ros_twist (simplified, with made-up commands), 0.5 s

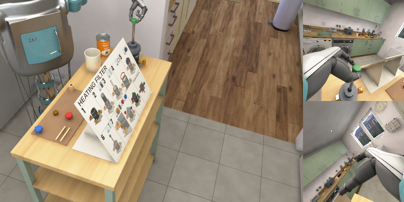R 415 -378 526, 66 75 -6, 75 -65 14, 96, tips 15 -12 123, 21 106 124, 4 106 125. L 379 435 306, 40 -69 -60, -86 -51 0, 12, tips 16 -27 124, 16 -65 125, 7 -45 64. Base. Camera 1568 -367 1126, -55 45 -70, 57 82 8

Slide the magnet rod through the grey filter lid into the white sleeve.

right_twist: {linear: {x: 0.000, y: 0.000, z: 0.000}, angular: {x: 0.00, y: 0.00, z: 0.00}}
right_gripper: {position: 0.096}
right_thumb: {thumb_x: 0.000, thumb_y: 0.000, thumb_z: 0.000}
right_index: {index_x: 0.000, index_y: 0.000, index_z: 0.000}
right_middle: {middle_x: 0.000, middle_y: 0.000, middle_z: 0.000}
left_twist: {linear: {x: 0.000, y: -0.002, z: -0.113}, angular: {x: 0.00, y: 0.00, z: 0.00}}
left_gripper: {position: 0.000}
left_thumb: {thumb_x: 0.000, thumb_y: 0.000, thumb_z: 0.000}
left_index: {index_x: 0.000, index_y: 0.000, index_z: 0.000}
left_middle: {middle_x: 0.000, middle_y: 0.000, middle_z: 0.000}
cmd_vel: {linear: {x: 0.000, y: 0.000}, angular: {z: 0.000}}
